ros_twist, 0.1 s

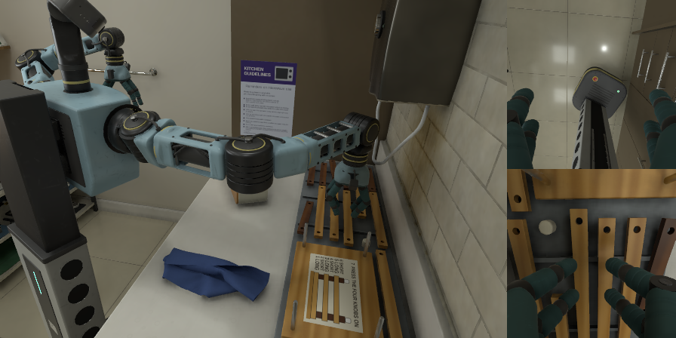R 389 -614 83, -1 1 -100, -42 91 1, 27, tips 19 -22 131, 19 22 131, -19 22 131, -19 -21 131. L 323 259 222, 0 0 -100, 48 -88 0, 112, tips 19 66 131, 19 -66 131, -19 -66 131, -19 66 131. Base. Camera -357 -864 563, 72 53 -45, 61 -80 2

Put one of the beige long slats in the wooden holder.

right_twist: {linear: {x: 0.004, y: -0.010, z: -0.005}, angular: {x: 0.00, y: 0.00, z: 0.00}}
right_gripper: {position: 0.028}
right_thumb: {thumb_x: 0.000, thumb_y: 0.000, thumb_z: 0.000}
right_index: {index_x: 0.000, index_y: 0.000, index_z: 0.000}
right_middle: {middle_x: 0.000, middle_y: 0.000, middle_z: 0.000}
right_ring: {ring_x: 0.000, ring_y: 0.000, ring_z: 0.000}
left_twist: {linear: {x: 0.000, y: 0.000, z: 0.000}, angular: {x: 0.00, y: 0.00, z: 0.00}}
left_gripper: {position: 0.112}
left_thumb: {thumb_x: 0.000, thumb_y: 0.000, thumb_z: 0.000}
left_index: {index_x: 0.000, index_y: 0.000, index_z: 0.000}
left_middle: {middle_x: 0.000, middle_y: 0.000, middle_z: 0.000}
left_ring: {ring_x: 0.000, ring_y: 0.000, ring_z: 0.000}
cmd_vel: {linear: {x: 0.000, y: 0.000}, angular: {z: 0.00}}
